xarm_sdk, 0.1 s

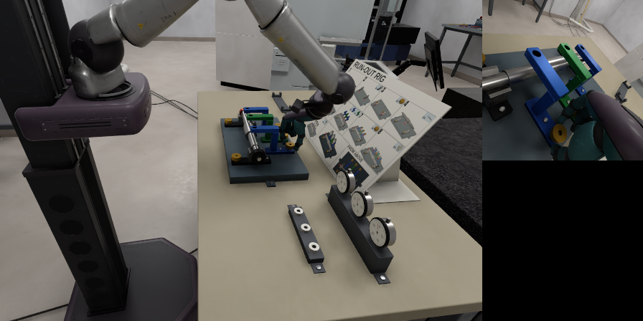R 566 -52 914, -1 0 -100, -34 94 0, 18, tips 12 24 124, 19 69 125, 7 44 76, -9 40 68, -21 39 61. Base. Camera 241 -739 1331, 20 81 -55, 98 -22 4
arm.set_servo_cartesian([565.7, -52.2, 913.7, -180.0, -0.7, -160.0])
arm.set_gripper_position(157)
arm.move_thumb(11.7, 23.8, 124.2)
arm.move_index(19.2, 68.9, 124.9)
arm.move_middle(6.9, 44.2, 75.8)
arm.move_ring(-9.3, 40.2, 67.9)
arm.move_little(-20.9, 39.4, 61.2)
base.move(0.0, 0.0, 0.0)

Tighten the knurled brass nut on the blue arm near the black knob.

arm.set_servo_cartesian([566.0, -52.0, 913.9, -180.0, -0.6, -160.0])
arm.set_gripper_position(72)
arm.move_thumb(-1.5, 31.5, 124.2)
arm.move_index(31.5, 62.4, 124.9)
arm.move_middle(6.9, 44.2, 75.0)
arm.move_ring(-9.3, 40.2, 67.6)
arm.move_little(-20.7, 39.4, 60.8)
base.move(0.1, 0.0, 0.0)
